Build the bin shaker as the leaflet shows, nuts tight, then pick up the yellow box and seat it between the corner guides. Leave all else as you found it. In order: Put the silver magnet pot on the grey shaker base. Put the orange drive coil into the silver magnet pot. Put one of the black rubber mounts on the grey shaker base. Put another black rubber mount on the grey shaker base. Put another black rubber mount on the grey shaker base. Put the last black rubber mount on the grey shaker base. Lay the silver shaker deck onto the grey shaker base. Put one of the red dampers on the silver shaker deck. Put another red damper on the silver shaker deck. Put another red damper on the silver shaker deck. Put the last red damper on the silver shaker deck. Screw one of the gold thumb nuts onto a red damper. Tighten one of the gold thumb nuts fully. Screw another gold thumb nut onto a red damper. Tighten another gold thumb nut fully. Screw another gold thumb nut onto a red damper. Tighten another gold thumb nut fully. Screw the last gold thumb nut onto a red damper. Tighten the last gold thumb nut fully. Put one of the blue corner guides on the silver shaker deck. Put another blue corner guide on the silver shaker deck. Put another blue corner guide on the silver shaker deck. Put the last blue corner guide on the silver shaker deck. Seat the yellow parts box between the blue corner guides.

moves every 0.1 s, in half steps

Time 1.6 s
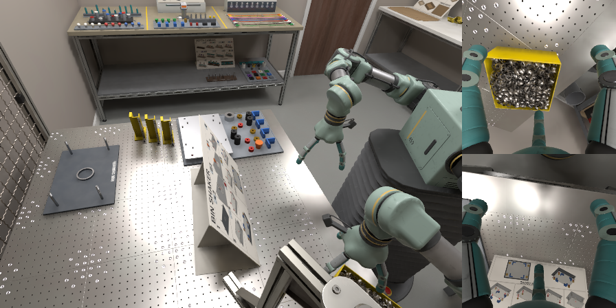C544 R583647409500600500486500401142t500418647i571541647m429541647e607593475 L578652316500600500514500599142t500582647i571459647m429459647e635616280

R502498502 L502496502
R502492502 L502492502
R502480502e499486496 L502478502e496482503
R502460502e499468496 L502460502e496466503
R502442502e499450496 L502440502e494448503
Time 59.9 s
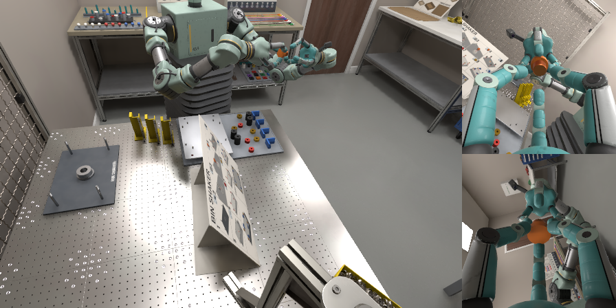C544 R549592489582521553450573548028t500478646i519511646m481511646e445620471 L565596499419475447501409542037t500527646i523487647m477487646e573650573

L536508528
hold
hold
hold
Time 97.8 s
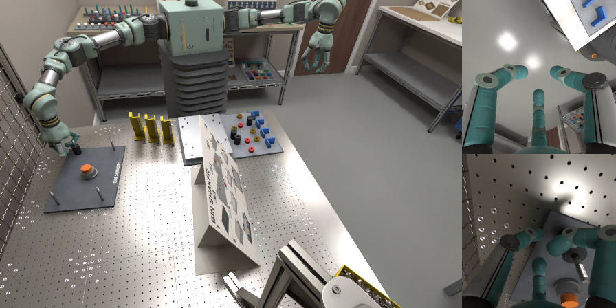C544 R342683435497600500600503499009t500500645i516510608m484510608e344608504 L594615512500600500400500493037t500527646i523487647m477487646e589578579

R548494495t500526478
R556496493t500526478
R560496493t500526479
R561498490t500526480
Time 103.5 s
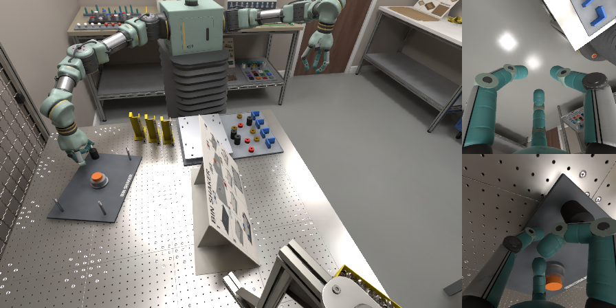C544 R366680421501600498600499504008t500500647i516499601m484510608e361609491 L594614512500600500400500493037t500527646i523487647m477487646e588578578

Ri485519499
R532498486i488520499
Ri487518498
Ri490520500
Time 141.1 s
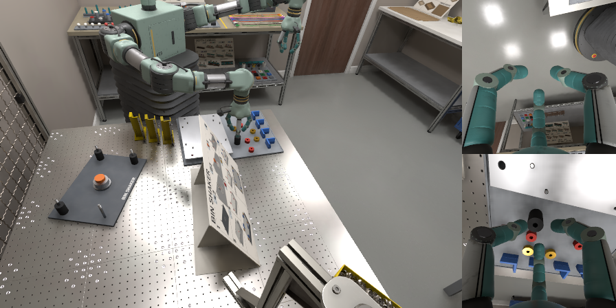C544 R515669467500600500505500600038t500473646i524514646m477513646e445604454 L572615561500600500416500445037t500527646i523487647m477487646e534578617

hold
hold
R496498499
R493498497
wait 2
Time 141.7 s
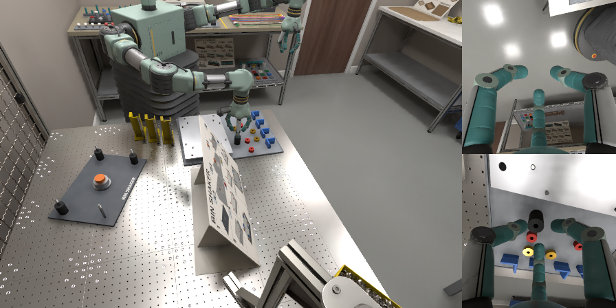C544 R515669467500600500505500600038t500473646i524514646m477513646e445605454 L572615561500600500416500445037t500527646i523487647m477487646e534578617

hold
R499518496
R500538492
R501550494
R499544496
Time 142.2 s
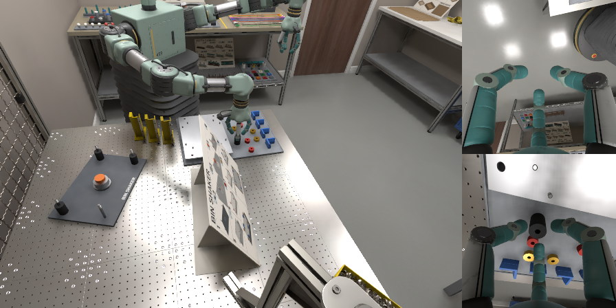C544 R515674466500600500505500600038t500473646i524514646m477513646e445608454 L572615561500600500416500445037t500527646i523487647m477487646e534578617

R498528498
hold
hold
Rt500504500i497498500m503498500
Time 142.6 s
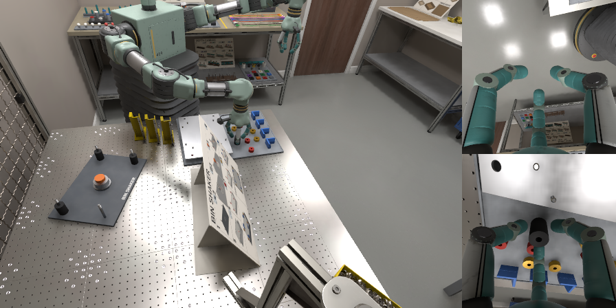C544 R515678465500600500505500600038t500473646i524514646m477513646e445610455 L572615561500600500416500445037t500527646i523487647m477487646e534578617

R498498500t500511500i490495500m510494500
Ri490495500
Rt500502499i497498499m503498499
Rt500506496i493496495m508495495
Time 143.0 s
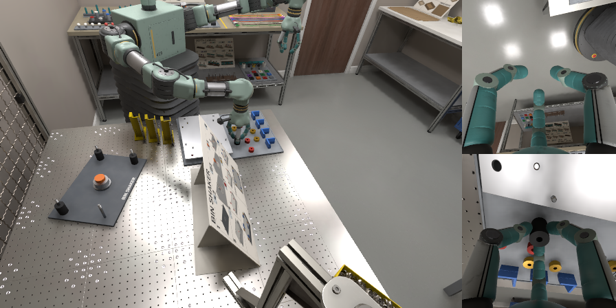C544 R516678465500600500505500600024t500480647i518510647m483510647e446610455 L572615561500600500416500445037t500527646i523487647m477487646e534578617

R496498501t500511494i487492492m514492491
Rt500512495i486492493m515491492
hold
Rm513492493
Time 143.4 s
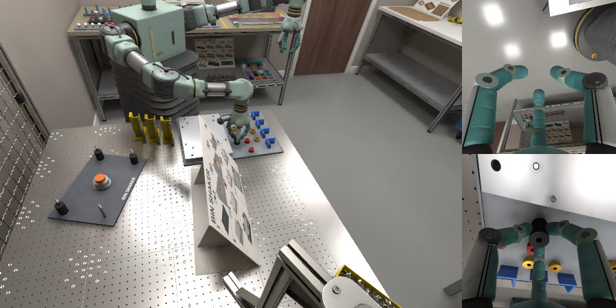C544 R515678466500600500505500600022t500481646i517509645m484510646e446610455 L572615561500600500416500445037t500527646i523487647m477487646e534578617

Rt500507497i492496496m509494496
hold
hold
R496474501
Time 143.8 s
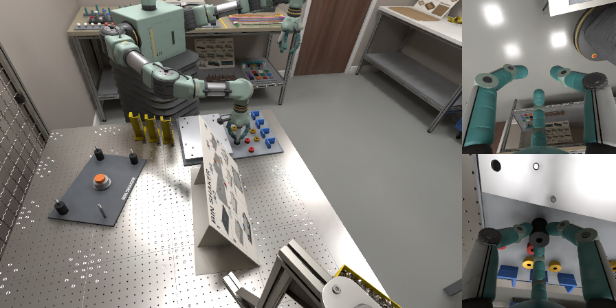C544 R515678466500600500505500600022t500481646i517510645m483510646e446610455 L572615561500600500416500445037t500527646i523487647m477487646e534578617

R492448502
R474420513
R447406522
R418406518
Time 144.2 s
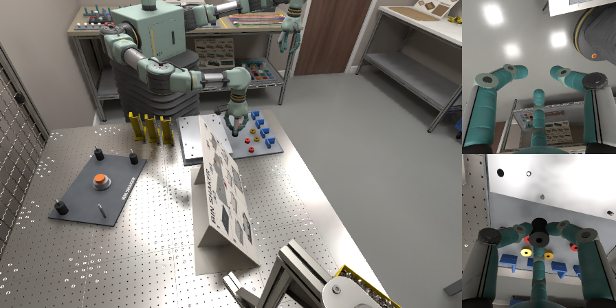C544 R513668467501600500505500600022t500481646i517510645m483510646e443604452 L572615561500600500416500445037t500527646i523487647m477487646e534578617

R397414504t500508497i491494496m510493495
R382430482t500509496i489493495m512492494
R375444463500500502500t500510495i488492494m514492492
R374458447t500511495i487492494m514491492
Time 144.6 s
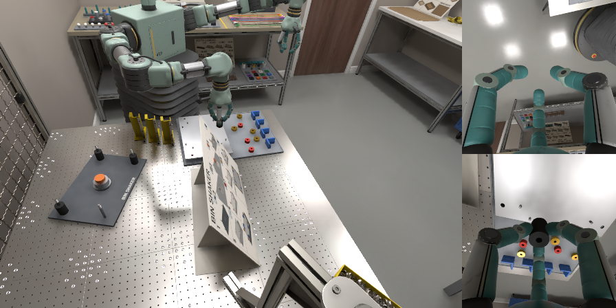C544 R495656466501600500505500600022t500481646i517509645m483509646e428596441 L572615561500600500416500445037t500527646i523487647m477487646e534578617

R375468435
R380478426
R383484421t500509496i489494495m511493494
R386488416t500507497i492495496m509494496
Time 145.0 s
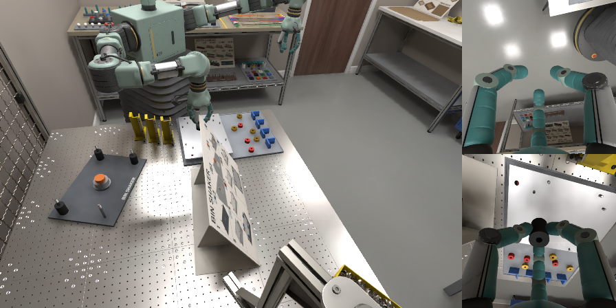C544 R475652455501600500505500600022t500481646i517509646m484509646e408593432 L572615561500600500416500445037t500527646i523487647m477487646e534578617

R389490411
R392496407
R394498404m509494495
R397500402498500500500
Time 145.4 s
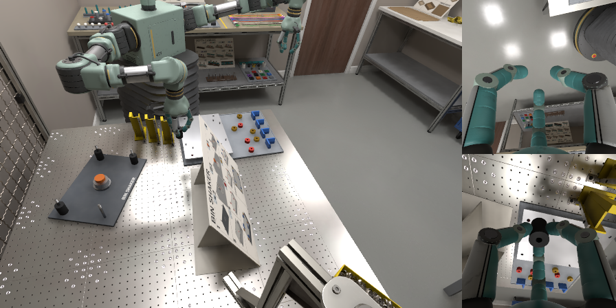C544 R455651438500600500505500600022t500481646i517509646m483509646e387593429 L572615561500600500416500445037t500527646i523487647m477487646e534578617

R399500401
R403502399
R405504396
R408504394
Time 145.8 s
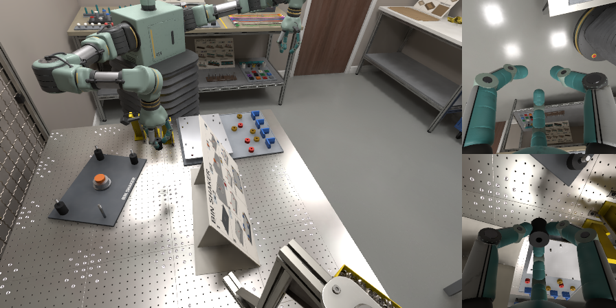C544 R438652421501600500505500600022t500481646i517509646m483509646e369594430 L572615561500600500416500445037t500527646i523487647m477487646e534578617

R412506393
R416506390
R417506388
R419506387
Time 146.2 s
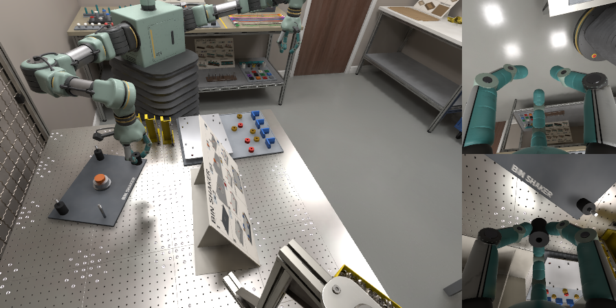C544 R424653402500600500505500600022t500481646i517509646m483509646e360596431 L572615561500600500416500445037t500527646i523487647m477487646e534578616

R423504385
R428504381t500509496i490494495m511493494
R432504379t500510495i489493494m512492493
R440502379t500512495i487492493m514491493
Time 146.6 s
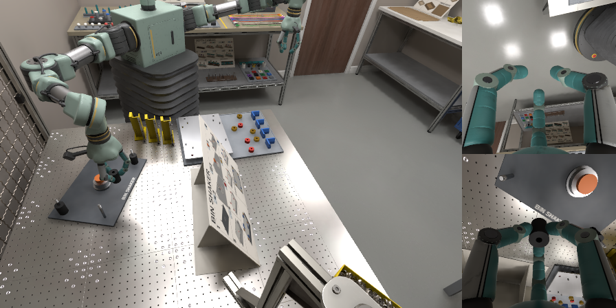C544 R412655382501600500505500600022t500481646i517509646m483509645e359596431 L572615561500600500416500445037t500527646i523487647m477487646e534578616

R445502382
R459500402t500511495
R471498426
R486496458
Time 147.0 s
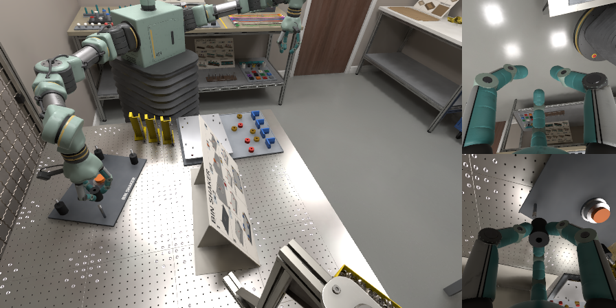C544 R404655366501600500505500600022t500481646i517509646m484509646e370596429 L572615561500600500416500445037t500527646i523487647m477487646e534578616

hold
R499496496t500507497i492495496m509494495
hold
hold
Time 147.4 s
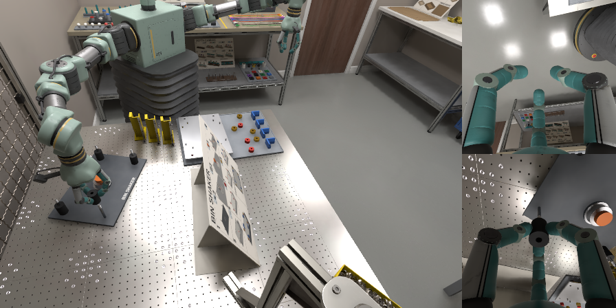C544 R404655365500600500505500600022t500481646i517509646m483509646e374596429 L572615561500600500416500445037t500527646i523487647m477487646e534578617

hold
R501512506498500500500
R502526508
R500532508
R499528506
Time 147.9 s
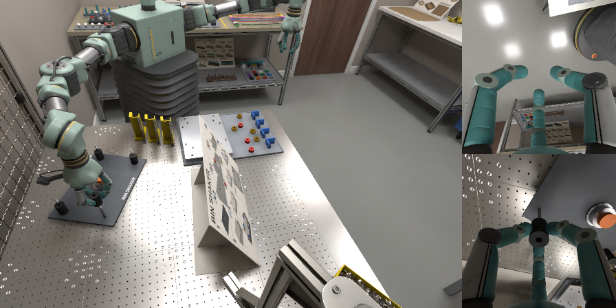C544 R404659365500600499505501600022t500481646i517509646m483509646e373598429 L572615561500600500416500445037t500527646i523487647m477487646e534578617

R499530504
R501536504
R501548504
R501556504
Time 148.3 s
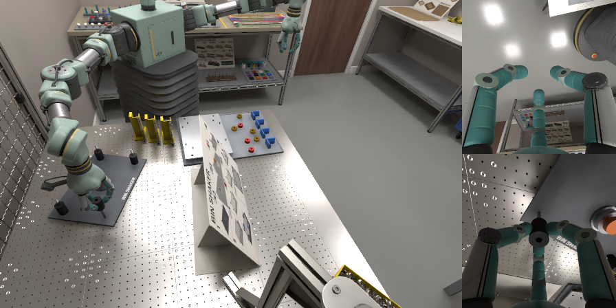C544 R405665365500600499505501600022t500481646i517509646m483509646e373601429 L572615561500600500416500445037t500527646i523487647m477487646e534578617

R498560502
R498558502
R498546502
R499532504
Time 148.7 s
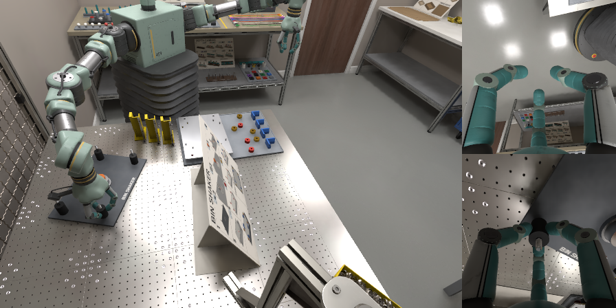C544 R404674365500600499505501600022t500481646i517509646m483509646e374606429 L572615561500600500416500445037t500527646i523487647m477487646e534578617

R499516504
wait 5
Rt500506497i494496497m506496497
Rt500502499i498499499m502499499
Rt500499500i501500500m499500500
Rt500498500i502501500m498501500
